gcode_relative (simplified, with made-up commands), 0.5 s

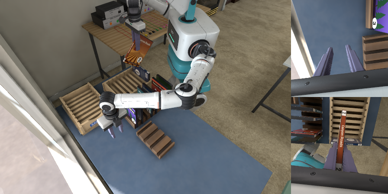R 363 5 1126, -2 -1 -100, 45 -89 0, 14. L 538 440 928, 0 0 -100, -85 -52 0, 38. Base. Camera 460 867 1693, -11 -63 -77, -98 18 -1

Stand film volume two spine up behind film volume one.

T1 G91 G1 X14.3 Y-35.8 Z0.3 A4.1 B-8.0 C18.7 S9.8
